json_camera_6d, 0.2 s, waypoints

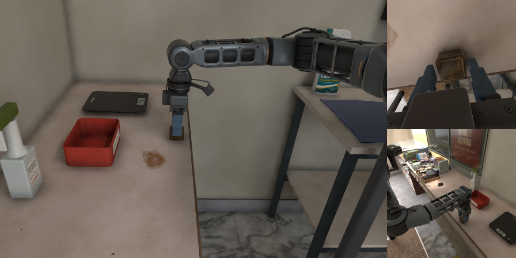R -51 -7 918, -7 87 49, -6 -50 87, 54. Camera 488, 6 -87 -49
{"arm": {"position": [-0.051, -0.007, 0.918], "rotation": [-0.996, -0.034, -0.085, -0.057, -0.497, 0.866], "gripper": 0.054}}

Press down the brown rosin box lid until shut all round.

{"arm": {"position": [-0.051, -0.010, 0.917], "rotation": [-0.997, -0.025, -0.079, -0.056, -0.497, 0.866], "gripper": 0.054}}
